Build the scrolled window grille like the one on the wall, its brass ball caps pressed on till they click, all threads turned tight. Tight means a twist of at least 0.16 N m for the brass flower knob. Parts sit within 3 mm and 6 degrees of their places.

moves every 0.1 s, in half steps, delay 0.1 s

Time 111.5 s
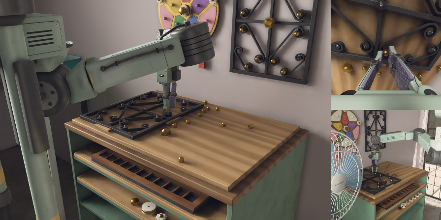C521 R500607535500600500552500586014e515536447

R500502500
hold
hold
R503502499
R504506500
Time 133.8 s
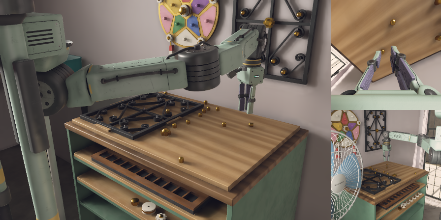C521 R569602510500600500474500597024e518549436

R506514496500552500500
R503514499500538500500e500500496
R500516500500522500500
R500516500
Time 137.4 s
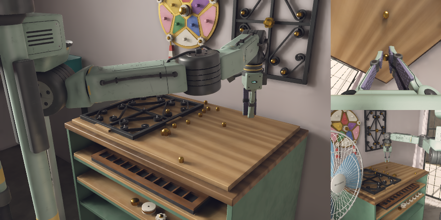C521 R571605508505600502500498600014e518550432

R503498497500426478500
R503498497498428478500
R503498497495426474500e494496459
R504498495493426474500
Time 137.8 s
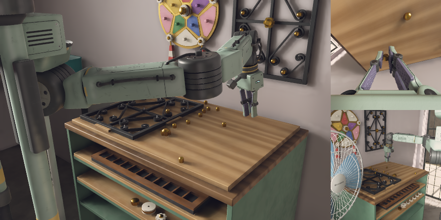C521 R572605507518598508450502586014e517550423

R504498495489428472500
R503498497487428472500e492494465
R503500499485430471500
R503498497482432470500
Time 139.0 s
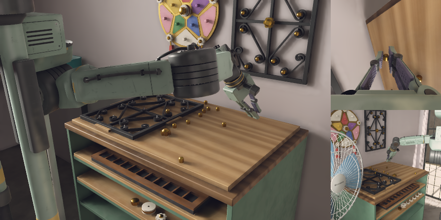C521 R574604505555579525436560452014e512543405

R503500497462444460500
R504498495460446459500
R501498496460450459500
R503498497458452459500
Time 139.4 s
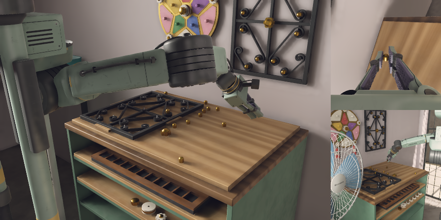C521 R574604505566569530480554418014e510537403

R503498497458456459500
R501500496459458461500e496498494
R502500494464464465500
R502502494468472471500
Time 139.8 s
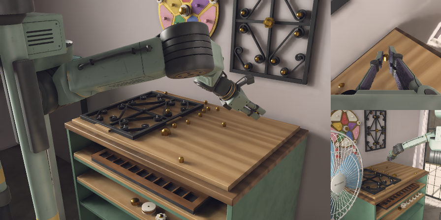C521 R575604504574558534522527406014e508533402

R503500497477480476500
R500500500483488483500
R500500500489492489500
R500500500493496495500
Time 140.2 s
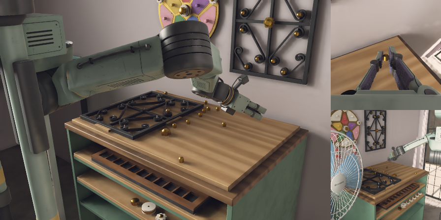C521 R575604503578551536540504408014e508532402

hold
R502500501500500500500
hold
hold
hold
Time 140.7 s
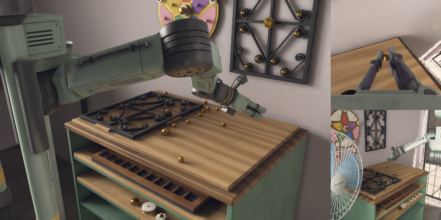C521 R576604503578550536542500409014e508531403

R498502499
R498508499
R500512500
R502512501
R500512500
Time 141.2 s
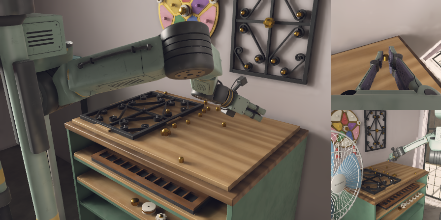C521 R575606503578550536542500409014e509533403

R500512500
R500512500
R501512498
R498512499
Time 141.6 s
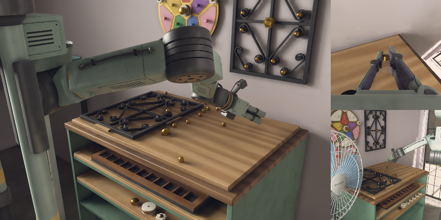C521 R576608503579550536542500409014e509535403

R500512500
R500512500
R500512500
R500512500
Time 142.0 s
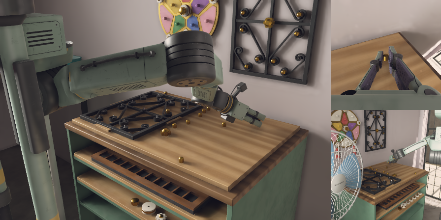C521 R576611503578550536542500409014e510537403

R500512500
R500508500
R500504500
hold
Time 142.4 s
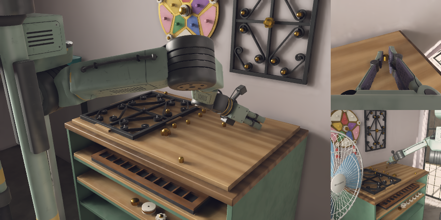C521 R576613503578550536542500409014e510539403

hold
hold
R500500500500500500518
hold
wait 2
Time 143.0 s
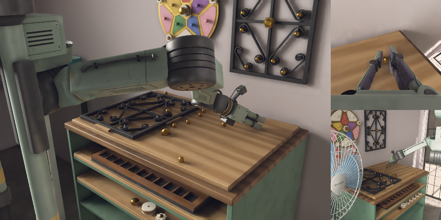C521 R576613503578550536542500409020e510539403

hold
hold
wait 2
R495496496
R484490492
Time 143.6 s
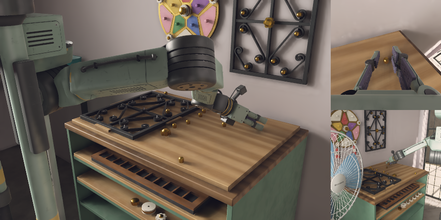C521 R575613503578550536542500409032e510539403

R473480488499500502500
R463474484500502506500
R473474488499506519500e483462487
R491480495498510533500e490470498
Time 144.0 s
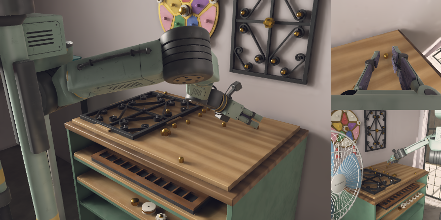C521 R569608500577553536541502409032e508534400

R509486505496514545500e500484511
R512494509495516552500e510506519
R512498509495518554500e517514530
R511500506493520553500
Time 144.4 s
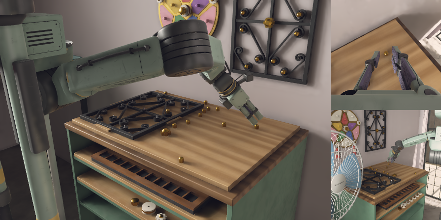C521 R571606501559576527529510405032e508531402

R512500509491522552500
R509502510489524551500
R508504507489522547500
R510504508488522544500
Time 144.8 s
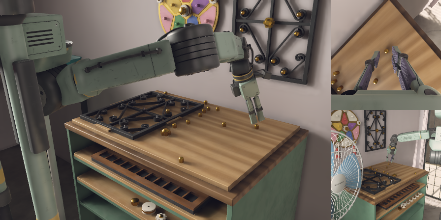C521 R573606502531594513509511401032e512534413

R511504506488520538500
R511502506489516528500
R509502504492512522500
R507504505492508514500
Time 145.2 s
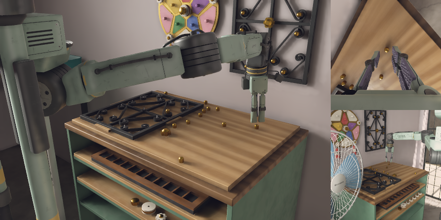C521 R575607504508600504496504400032e516540428

R504506501495506509500
hold
R500500500499502502500
R500500500
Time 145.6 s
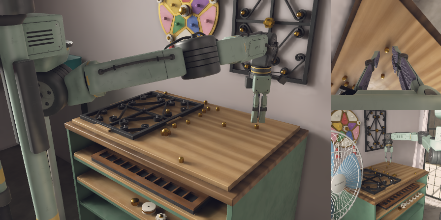C521 R576607504500600500491500400032e517542435

hold
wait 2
R494508498500500500492e500494496
R491518496
R493526495
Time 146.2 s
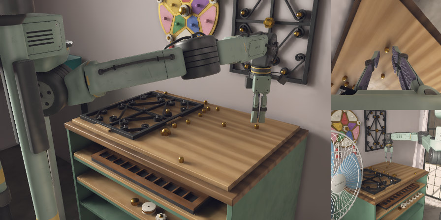C521 R576608504500600500491500400032e517542435

R496530499
R498526499
R500520500
hold
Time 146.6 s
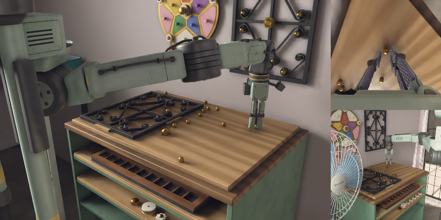C521 R574613504500600500491500400024e517544434

hold
hold
R500500500500500500485
hold
hold
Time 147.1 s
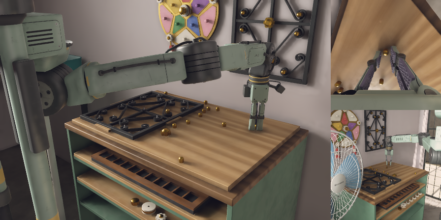C521 R575615503500600500491500400024e518545434

hold
hold
hold
hold
